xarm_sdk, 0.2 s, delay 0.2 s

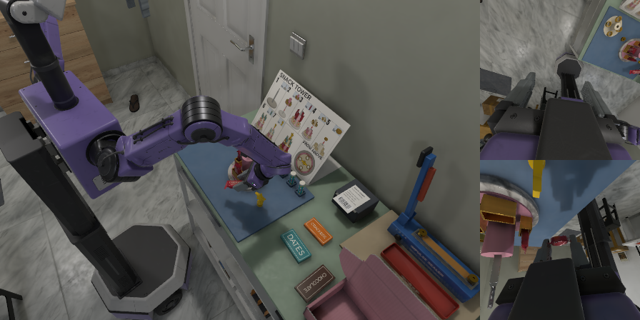R 392 -377 135, -29 55 -78, -87 -49 -1, 38. L 443 226 543, 0 0 -100, 0 -100 0, 94. Base. Camera -56 -882 1056, 43 48 -76, 74 -67 0
right.set_servo_cartesian([392.2, -376.8, 134.9, -179.1, 38.4, -60.3])
right.set_gripper_position(348)
left.set_servo_cartesian([443.1, 226.3, 542.9, -180.0, -0.1, 0.0])
left.set_gripper_position(850)
base.move(0.0, 0.0, 0.0)

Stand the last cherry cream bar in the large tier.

right.set_servo_cartesian([405.6, -367.3, 147.2, -179.3, 29.4, -40.8])
right.set_gripper_position(1)
left.set_servo_cartesian([443.0, 226.2, 542.9, -180.0, -0.1, 0.0])
